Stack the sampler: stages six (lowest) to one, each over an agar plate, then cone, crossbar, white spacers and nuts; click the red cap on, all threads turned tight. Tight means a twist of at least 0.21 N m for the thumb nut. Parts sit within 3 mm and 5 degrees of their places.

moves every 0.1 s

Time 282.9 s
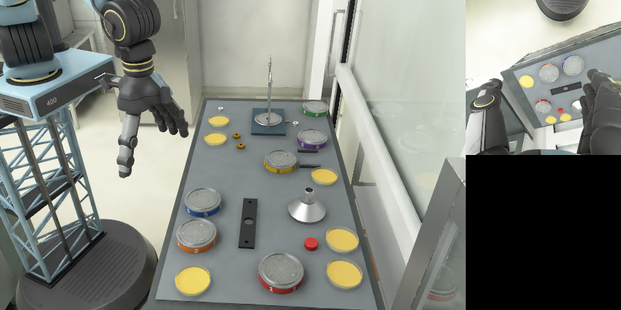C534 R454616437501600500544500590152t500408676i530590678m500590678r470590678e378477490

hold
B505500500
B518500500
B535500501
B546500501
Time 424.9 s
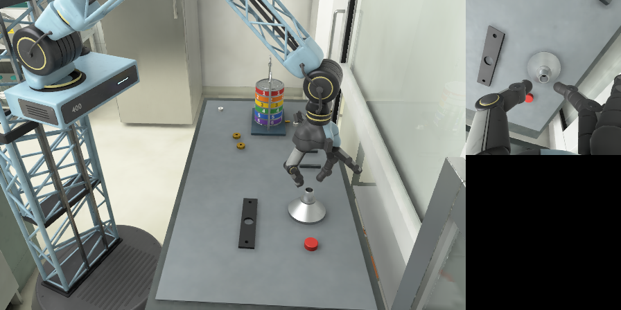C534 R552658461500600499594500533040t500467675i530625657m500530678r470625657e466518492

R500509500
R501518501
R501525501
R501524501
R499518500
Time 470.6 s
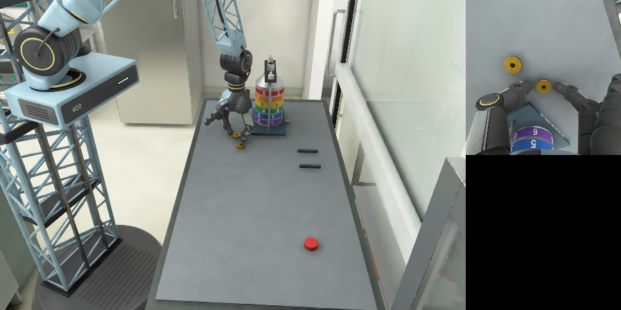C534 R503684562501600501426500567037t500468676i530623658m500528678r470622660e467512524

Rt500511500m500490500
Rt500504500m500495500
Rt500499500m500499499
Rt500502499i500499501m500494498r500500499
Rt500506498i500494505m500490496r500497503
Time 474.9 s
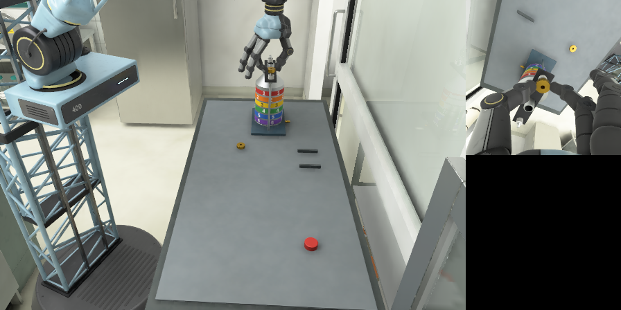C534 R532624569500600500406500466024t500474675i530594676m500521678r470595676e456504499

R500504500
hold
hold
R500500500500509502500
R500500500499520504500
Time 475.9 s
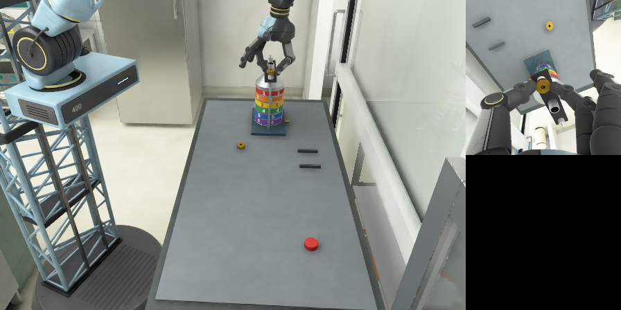C534 R533624569491599507418489557023t500475675i530594676m500522678r470595676e456502505

R499500500501551502500
R498500500500550500500
R499500500500549500500
R499500500500549500500
R499500500500548500500
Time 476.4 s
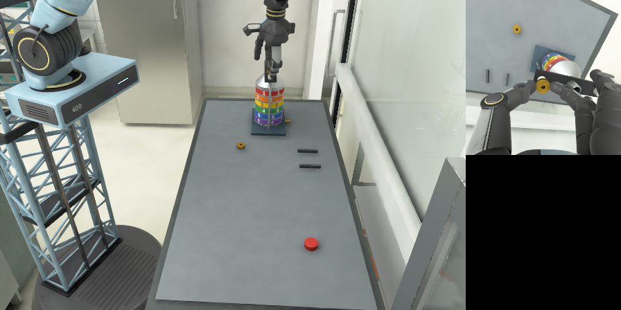C534 R532624569500599512493488599023t500475675i530594676m500522678r470595676e449494513

R499500500499546500500
R499500500499545500500
R499500501500544500500
R499499501500544499500
R500500501500543499500
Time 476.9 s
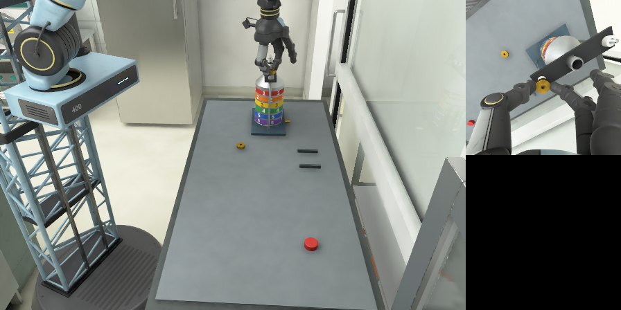C534 R532624569509599509567488573023t500475675i530594676m500522678r470595676e442488526

R500500501499543500500
R500500500499543500500
R500500500499542500500
R500499501499542499500
R500500500500543499500
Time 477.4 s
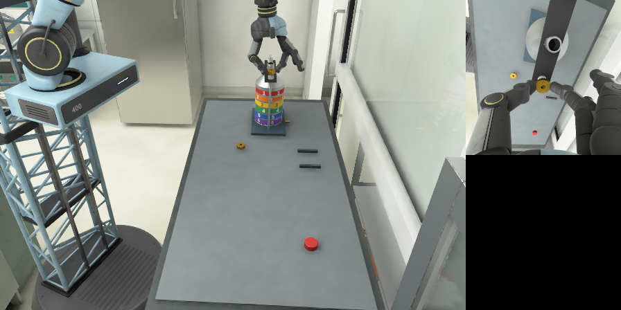C534 R532624570512599500599488506023t500475675i530594676m500522678r470595676e438486539

R500500500500544499500
R501499500499544500500
R501499500499544500500
R501500500499545499500
R501500500499546499500
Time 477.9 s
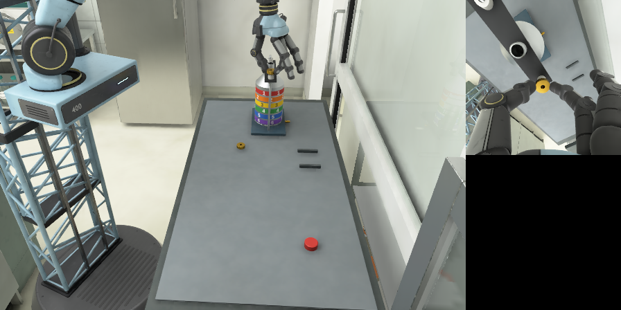C534 R532625570508599492573488433023t500475675i530594676m500521678r470595676e436487552

R501500500499547499500
R501500500499548500500
R501499500499549500500
R501500499499549500500
R501500499499550499500
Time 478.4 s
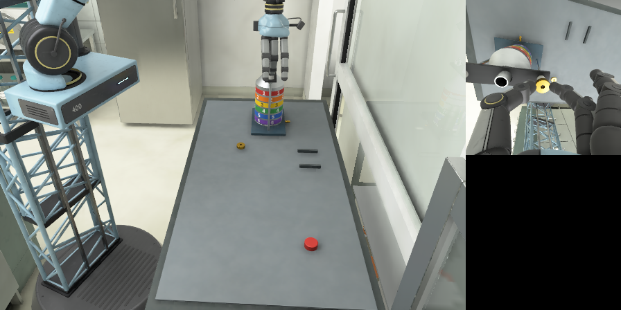C534 R533625570498599488495488401023t500475675i530594676m500521678r470595676e438492564

R501500499499552499500
R501500499499553500500
R501500499500554500500
R501500498500552499500
R501499498500549499500
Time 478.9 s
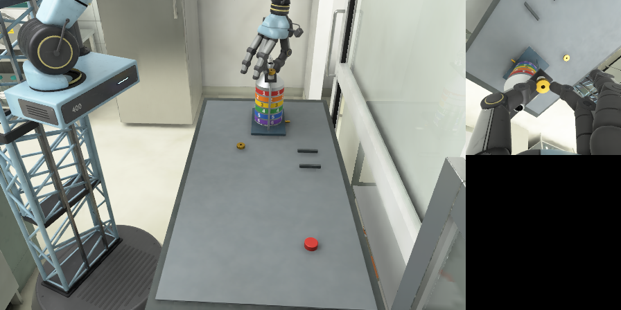C534 R533625570490599494417489446023t500475675i530594676m500522678r470595676e440497572

R501499498500541500500
R500500498500531500500
R500500499500519500500
R500499499500508500500
hold
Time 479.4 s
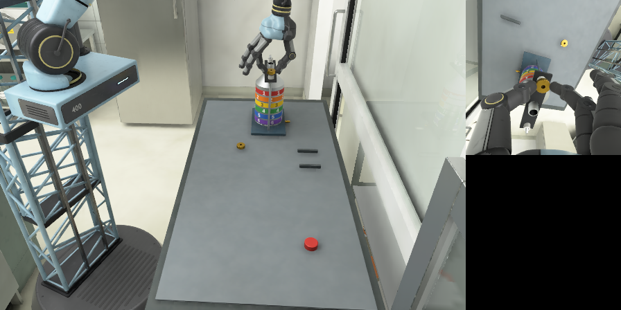C534 R533625569488599498402488482023t500475675i530594676m500522678r470595676e440499575

hold
R500500499500498500500t500504499m500492498
R500501499500496500500t500501500m500498500
R500501499500489500500t500499500m500501500
R500500499500479501500
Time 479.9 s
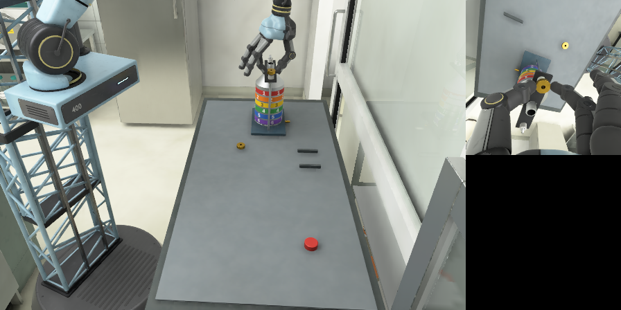C534 R533625569489599497405488472026t500474675i530594676m500524679r470595676e440499574

R500500499500465501500t500499500
R500501500501453500500t500499500m500501500
R499500501501447500500t500496500m500503500
R498500501500446500500t500495500m500504500
R499500501500446500500t500497500
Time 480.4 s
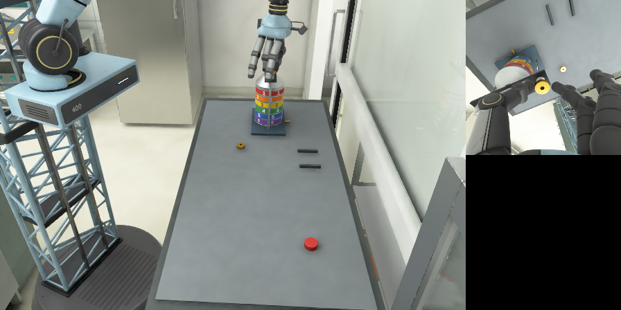C534 R533625569495599489460488409033t500470676i530594676m500527678r470595676e440496569

R499500501500447500500i500504498r500504498
R499499499500449500500i500515492m500502500r500516491
R498500499500450501500i500517491r500520489
R499500500501451501500i500520487r500519488
R500500500501452500500i500517488r500515489
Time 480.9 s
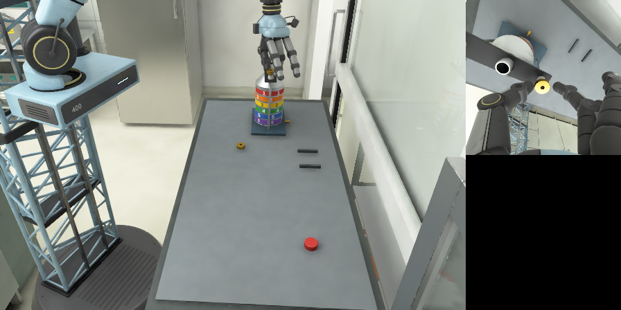C534 R533625569505599489548488413036t500470676i530614665m500529679r470616664e437490559

R499499499501453500500i500511492r500510492
R498499499500453500500i500507495
R499500499500454500500i500503497r500503497
R500500499501455500500
R499500499501456501500
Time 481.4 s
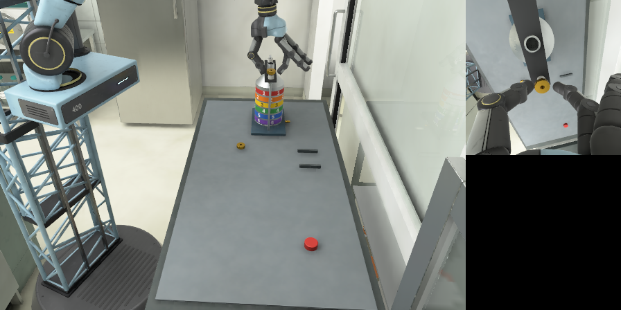C534 R533625569512599496597488478036t500470676i530620661m500529679r470622660e437486547

R499500499501456501500i500503497r500504497
R500500500501457501500i500503497
R500500499501457500500i500503497r500503497
R500500498501456500500r500501499
R500500499501456500500i500503497
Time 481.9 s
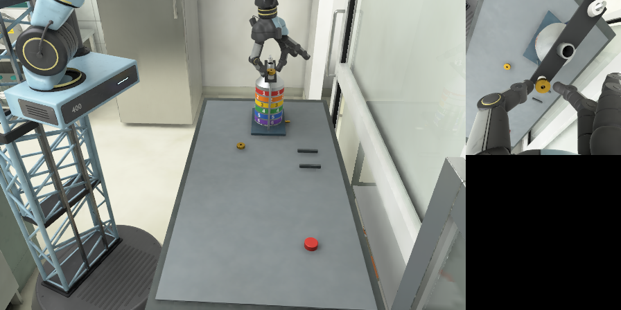C534 R533625569511599505584488553036t500470676i530618663m500529679r470625656e439486533

R500500499501457501500i500503497
R500501499501456501500e511507476
R500500499501455501500
R500500500501454500500i500506495
R501500499500454500500i500506495
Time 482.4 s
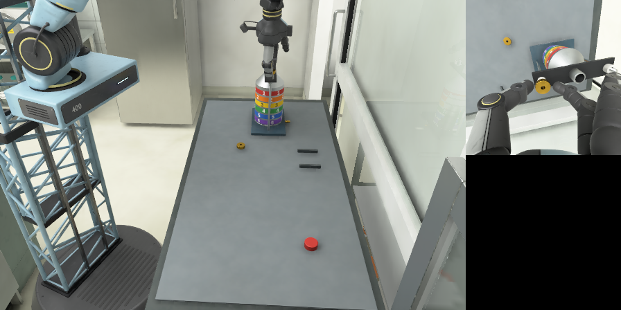C534 R532625569503599512519488597036t500470676i530617664m500529679r470625656e445490520

R501500499500453500500
R501500500501452501500i500505496
R500501500501451501500i500505496
R501500499501451500500i500505496
R501500500500450500500i500504496
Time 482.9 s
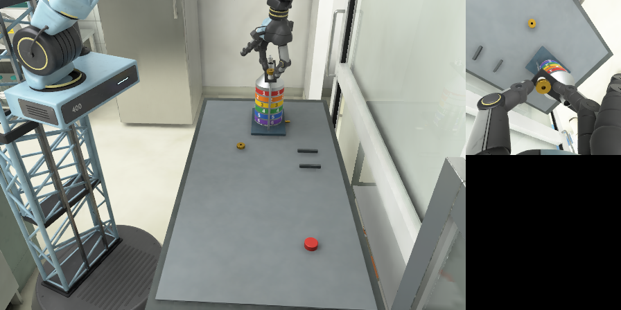C534 R533625569493599510437488577036t500470676i530623659m500529679r470625656e453498509

R501500501500449500500
R501501501500448500500i500503497
R500500501500449501500i500505496
R500500501500451501500
R500500501501455500500i500503497
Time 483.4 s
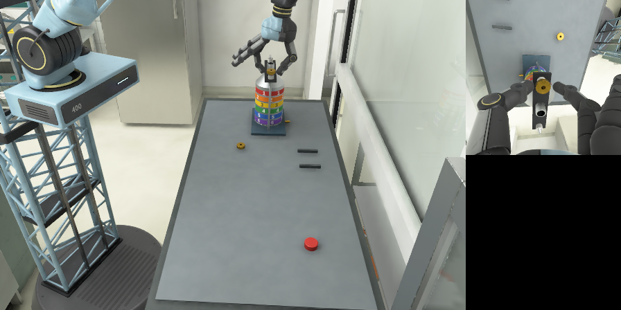C534 R533625569488599500401488497036t500470676i530625657m500529679r470625656e460507503

R500500500501464500500
R499500500500474500500
R500500501500486500500
R500500501500495500500
hold
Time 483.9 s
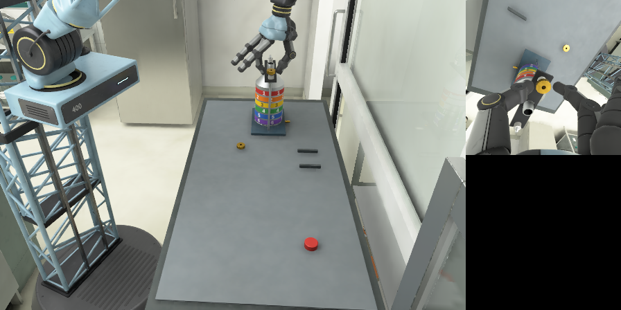C534 R533625569488599497407488465036t500470676i530625656m500529679r470625656e463510501

hold
Rt500501500m500497499
Rt500504500m500494499
Rm500494500
Rt500504500
Rt500504500m500500501
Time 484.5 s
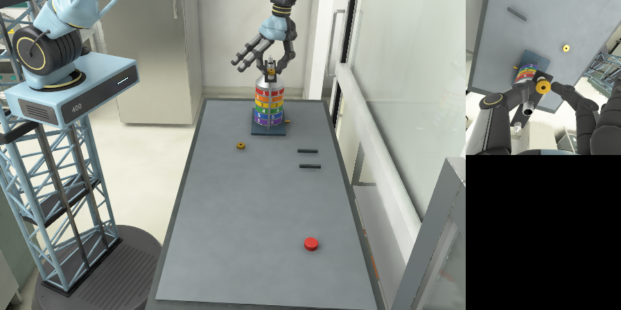C534 R533625569488599497407488466027t500473676i530625656m500524678r470625656e462510501

Rt500501500i500499501m500498499
Rt500502499i500496503m500493497r500496503
Rt500505498i500493506m500488496r500493506
R499500500500501500500t500506498i500493506m500488496r500493506
R500500499500509500500t500506498i500492506r500492506
R500499499500520500500i500492506r500492506
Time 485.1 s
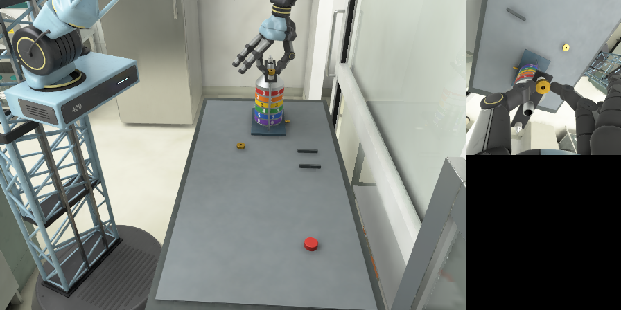C534 R533625569488599497405488470024t500475675i530617663m500522678r470617663e462510501

R500499499499534500500t500506498i500492506r500492506
R499499499499545500500i500492505r500492505
R499500499500551500500i500492505r500492505
R499500499500552500500i500492505r500492505
R499499499500552500500i500492505r500492505
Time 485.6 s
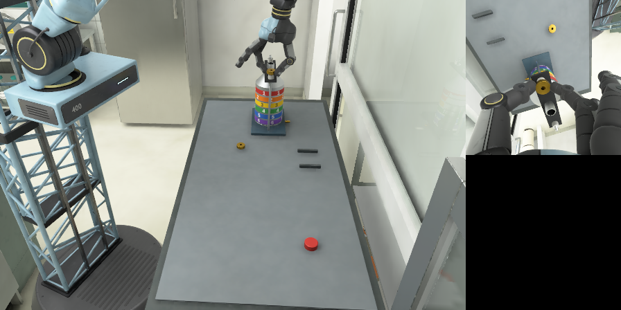C534 R533625569489599506412488545024t500475675i530605671m500522677r470605671e457503505

R499499500499551500500i500492504r500492504
R499499500500550500500
R500500500500549499500
R499500499500549499500i500497501r500497501
R499499499499549500500
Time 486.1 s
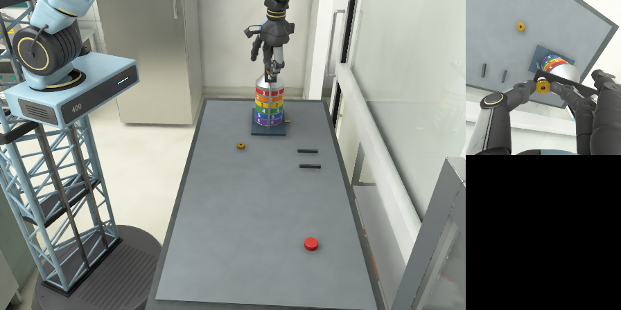C534 R532625569499599512481488597024t500475675i530596675m500522677r470597675e449494513

R500499500499548500500
R500500500499547500500
R499499500500545500500
R500499499500544500500
R500500499499544499500
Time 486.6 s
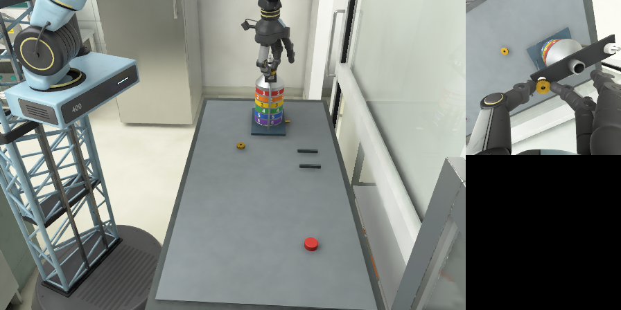C534 R532625569507599510560488579024t500475675i530595676m500522677r470595676e442488526

R500500500499544499500
R500499500499544500500
R500499499500543500500
R500499500499543500500
R500499500499543499500
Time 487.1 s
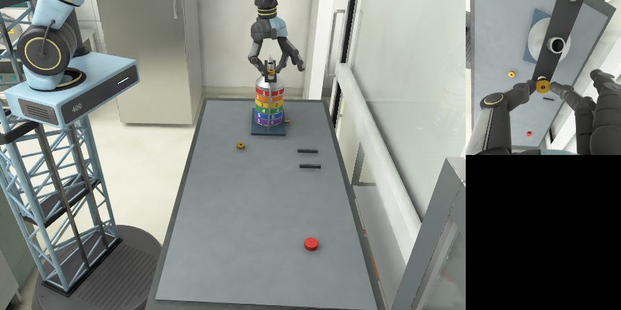C534 R532625569512599501598488513024t500475675i530595676m500522677r470595676e438486539

R500500500499543499500
R500499500499544500500
R500499500499545500500
R501500500499545500500
R500499499499546499500
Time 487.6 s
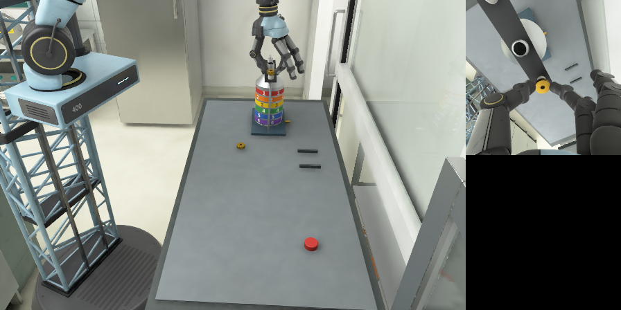C534 R533625569508599492578488439024t500474675i530595676m500521677r470595676e437488553

R501499499499547499500
R501499500499548499500
R501499500500549500500
R501499499500549500500
R501499499499550500500t500508498m500492498
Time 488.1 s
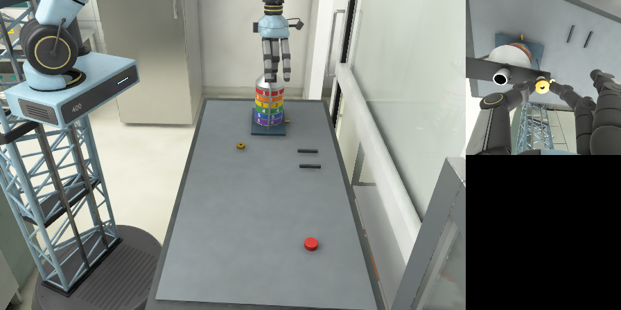C534 R533625569499599489504489401024t500473675i530595676m500520677r470595676e438493564

R501499499499552499500
R501499499499553499500
R501499498500554500500t500508498m500490497
R501500498500552500500
R501500498500549500500
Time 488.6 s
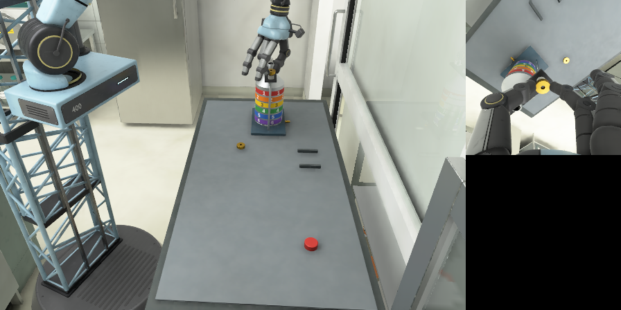C534 R533625569490599493422488439023t500475675i530595676m500521678r470595676e440498572

R500499498500541500500
R500499498500531500500
R500499498500519500500
R500499499500508500500
R500500499
